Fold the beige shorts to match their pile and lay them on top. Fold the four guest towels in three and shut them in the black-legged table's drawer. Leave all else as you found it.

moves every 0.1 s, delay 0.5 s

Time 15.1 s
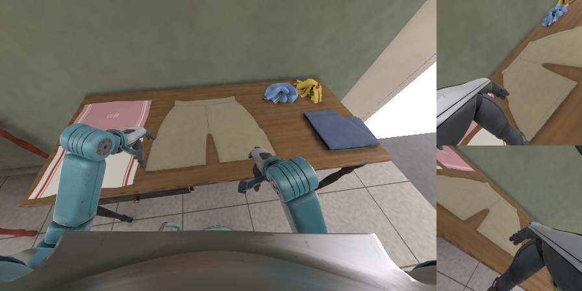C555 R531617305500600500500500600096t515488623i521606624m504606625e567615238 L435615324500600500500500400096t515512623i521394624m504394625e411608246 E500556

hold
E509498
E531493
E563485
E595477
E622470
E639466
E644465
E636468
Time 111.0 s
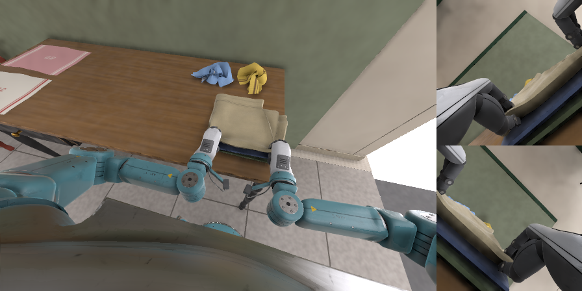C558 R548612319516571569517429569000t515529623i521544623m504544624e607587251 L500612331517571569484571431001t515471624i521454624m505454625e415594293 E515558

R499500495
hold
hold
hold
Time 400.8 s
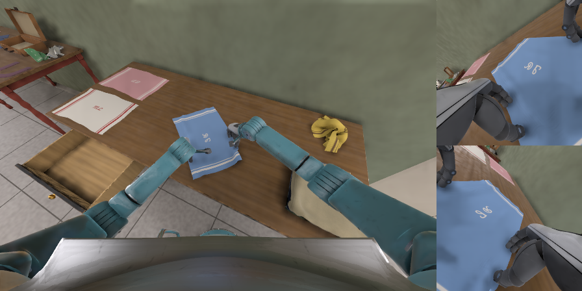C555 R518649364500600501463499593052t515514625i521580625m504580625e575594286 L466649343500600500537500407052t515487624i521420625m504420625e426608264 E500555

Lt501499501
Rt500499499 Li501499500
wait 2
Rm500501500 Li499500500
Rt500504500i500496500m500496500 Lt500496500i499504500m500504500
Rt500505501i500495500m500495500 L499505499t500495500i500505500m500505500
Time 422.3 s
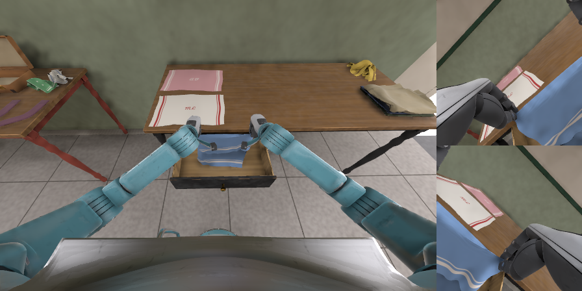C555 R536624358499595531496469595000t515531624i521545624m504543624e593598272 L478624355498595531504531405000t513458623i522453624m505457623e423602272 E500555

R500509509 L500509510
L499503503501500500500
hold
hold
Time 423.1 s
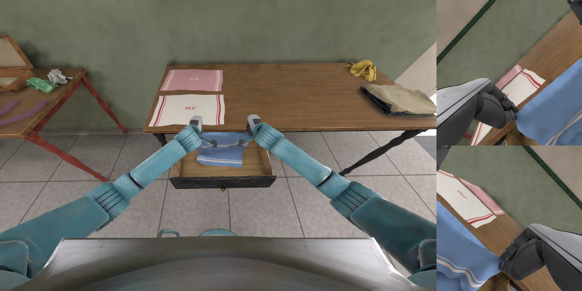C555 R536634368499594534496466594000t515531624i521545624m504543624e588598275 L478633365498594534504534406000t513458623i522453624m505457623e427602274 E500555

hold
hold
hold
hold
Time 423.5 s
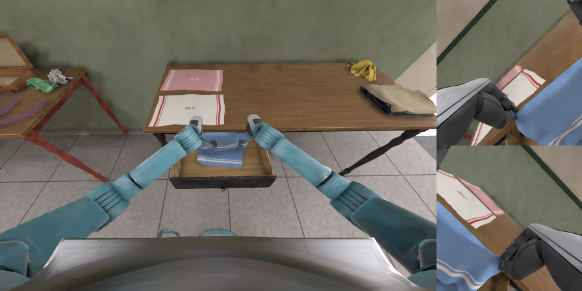C555 R536633368499594534497466594000t515531624i521545624m504543624e588598275 L478633365498594534504534406000t513458623i522453624m505457623e427602274 E500555

hold
hold
hold
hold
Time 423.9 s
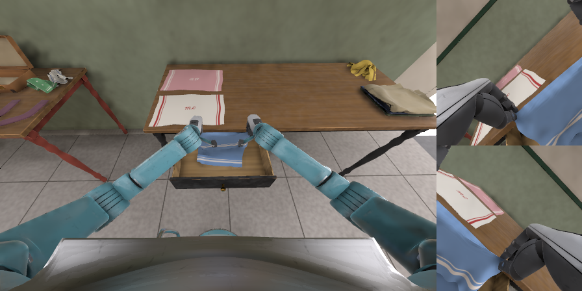C555 R536634367499594534497466594000t515531624i521545624m504543624e588598275 L478633365498594534504534406000t513458623i522453624m505457623e427602274 E500555

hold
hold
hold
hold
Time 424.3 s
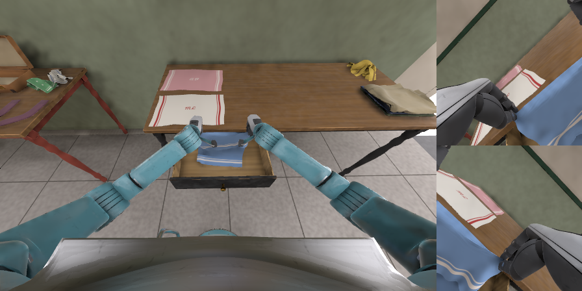C555 R536634367499594534497466594000t515531624i521545624m504543624e588598275 L478633365498594534504534406000t513458623i522453624m505457623e427602274 E500555

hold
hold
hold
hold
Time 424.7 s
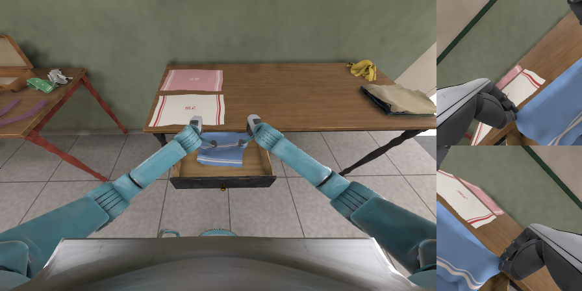C555 R536633367499594534497466594000t515531624i521545624m504543624e588598275 L478633365498594534504534406000t513458623i522453624m505457623e427602274 E500555

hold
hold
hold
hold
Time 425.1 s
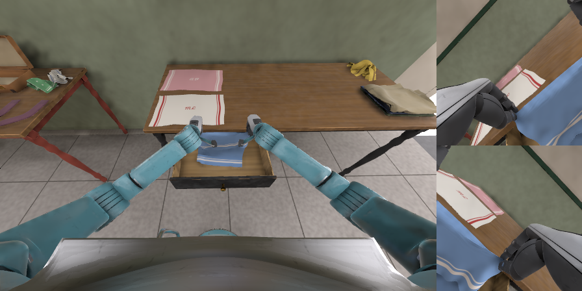C555 R536633367499594534497466594000t515531624i521545624m504543624e588598275 L478633365498594534504534406000t513458623i522453624m505457623e427602274 E500555

R500506505502500500500 L500506505501500500500
R501512511 L500512510502500500500i495524486
R500515513502499500500 L500515513503501500500
R500515513503499500500 L499515513503501500500
R500515512503500500500 L499514513503500500500
R501514512503500501500 L500514512
R501512512 L500513511502500500500
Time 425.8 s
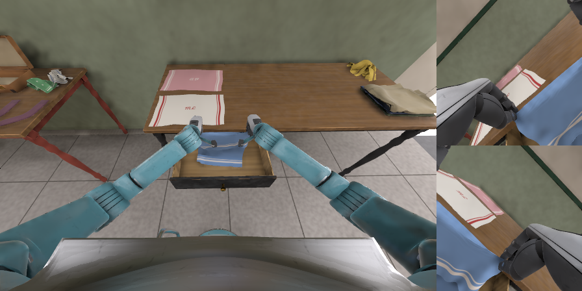C555 R536635369499594535497465594000t515531624i521545624m504543624e587599275 L478635367498594535504535406000t513458623i522453624m505457623e428602275 E500555

R501511510502500500500 L499511510
R500510509 L499510509
R500510508 L499510509501500500500
R501510509501500500500 L500510509
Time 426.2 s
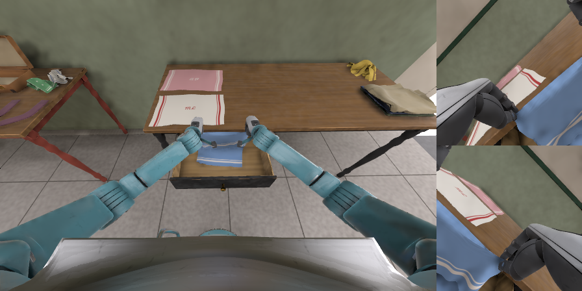C555 R536641374499592538496462592000t515531624i521545624m504543624e583599276 L478641372498592538504538408000t513458623i522453624m505457623e431602276 E500555

R501510508 L500510508
R500507505 L499507505501500499500
R500503501 L500504501
R500502496499500500500 L500502495499500500500
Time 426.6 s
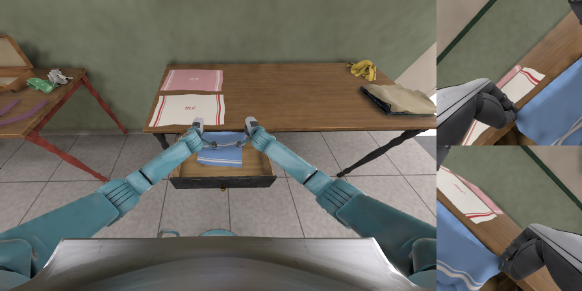C555 R536646379498592540496460591000t515531624i521545624m504543624e579600278 L477646376498592540504540408000t513458623i522453624m505457623e434601278 E500555

R501502491497500500500 L500502491497500500500
R500502489496500499500 L500502489496501500500e491501498
R500503489496500499500 L500502489496501500500
R500503489496500500500 L499502489496500500500
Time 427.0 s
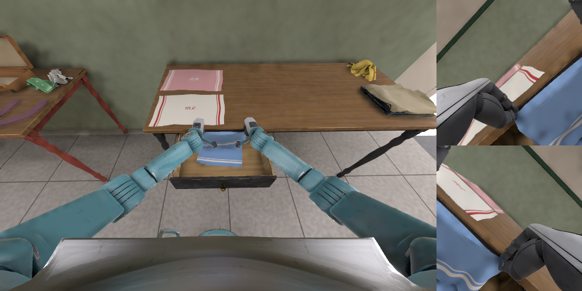C555 R536650381498591541496459591000t515531624i521545624m504543624e576599279 L477650379499591541504541409000t513458623i522453624m505457623e437600279 E500555

R501503489495500500500 L500503489496500500500
R501504489495500500500e508498499 L500505489495500500500
R500506489495500500500 L500507489495500500500
R500507489495500500500 L499507489495500500500
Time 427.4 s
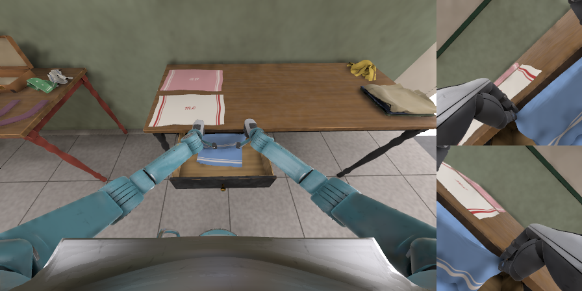C555 R536650378499593537496463593000t515531624i521545624m504543624e578600278 L478650375499593537503537407000t513458623i522453624m505457623e434601278 E500555

R500508488495500500500 L499507488495500500500
R501508488495500500500 L500508488495500500500
R501508488495500500500 L500509488495500500500
R501510488495500500500 L500510488495500500500
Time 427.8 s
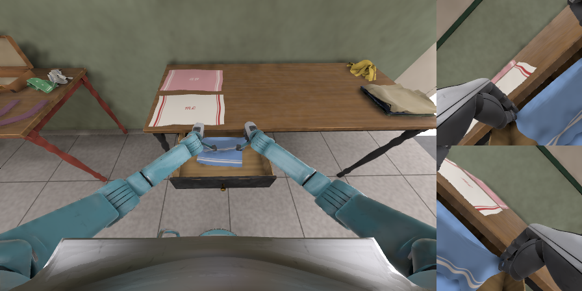C555 R536652373499595531496469595000t515531624i521545624m504543624e581600277 L478652371499595531504531405000t513458623i522453625m505457623e433602276 E500555

R500512487494500499500 L500511487494500500500
R500513487493500499500 L500512487494500500500
R500513487493500500500 L499513487493500499500i495524486
R501513487494500500500 L499514486493500499500
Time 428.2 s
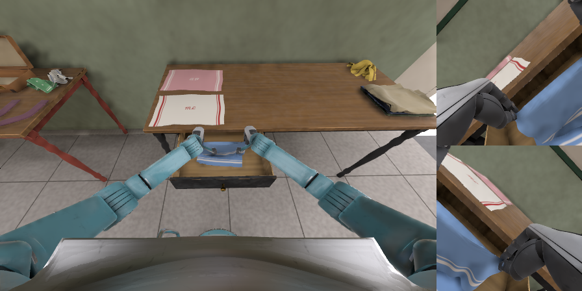C555 R536655368499597524496476597000t515531624i521545624m504543624e582600275 L478655365499597524504524403000t513458623i522453625m505457623e432603274 E500555

R501513487494500500500 L500513487494500500500
R500513487494500500500 L500513488494500500500
R500513489494500500500 L500513489494500500500
R500513490494500500500 L500513489494500500500
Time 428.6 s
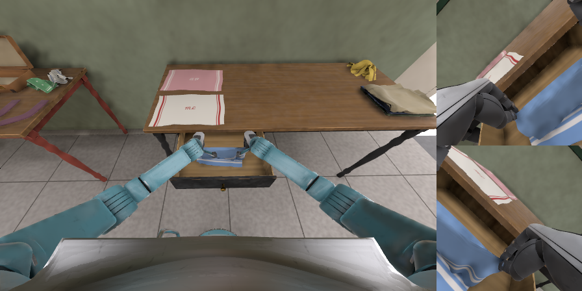C555 R536660362499599516496484599000t515531624i521545624m504543624e583601274 L478660360499599516504516401000t513458623i522453625m505457623e432604273 E500555

R500513490494500499500 L500512490494500500500
R500513489494500499500 L500513490494500500500
R500512490495500500500 L499512491495500500500e499499501
R500507494 L499508494
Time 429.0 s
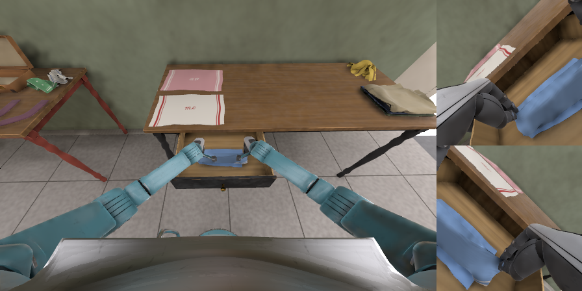C555 R537666356499600507496493600000t515531624i521545624m504543624e582602273 L478666354500600507504507400000t513458623i522453625m505457623e432605271 E500555

R500502498499500500500 L499502498499500500500
hold
L500500500
hold
